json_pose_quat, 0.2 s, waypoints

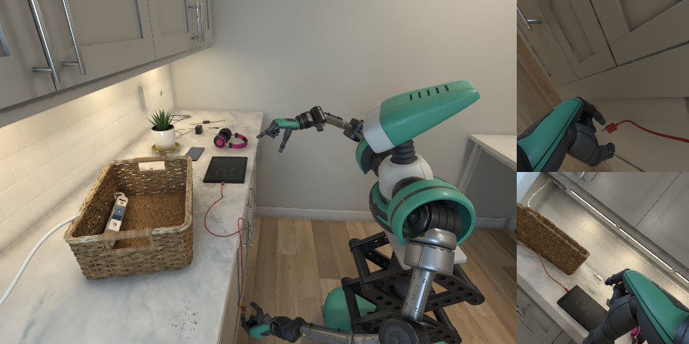R 521 -235 1056, 57 14 -81, 78 22 58, 69, tips 15 -10 124, 15 104 124, 6 44 74, -10 40 66, -21 39 60. L 572 147 543, 48 -86 -15, -57 -44 69, 21, tips 15 -22 124, 16 -73 126, 6 -43 75, -9 -40 66, -21 -39 59. Base. Camera 488 843 1494, 6 -88 -47, -100 -8 1
{"right": {"position": [0.521, -0.235, 1.056], "rotation": [0.191, 0.576, 0.758, 0.239], "gripper": 0.069, "thumb": [0.015, -0.010, 0.124], "index": [0.015, 0.104, 0.124], "middle": [0.006, 0.044, 0.074], "ring": [-0.010, 0.040, 0.066], "little": [-0.021, 0.039, 0.060]}, "left": {"position": [0.572, 0.147, 0.543], "rotation": [0.520, 0.749, -0.108, 0.395], "gripper": 0.021, "thumb": [0.015, -0.022, 0.124], "index": [0.016, -0.073, 0.126], "middle": [0.006, -0.043, 0.075], "ring": [-0.009, -0.040, 0.066], "little": [-0.021, -0.039, 0.059]}, "base": [0.000, 0.000, 0.000]}

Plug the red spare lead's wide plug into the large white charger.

{"right": {"thumb": [0.015, -0.011, 0.124], "index": [0.015, 0.103, 0.125]}, "left": {"position": [0.579, 0.147, 0.543], "gripper": 0.018, "thumb": [0.015, -0.024, 0.124], "index": [0.016, -0.071, 0.126]}}
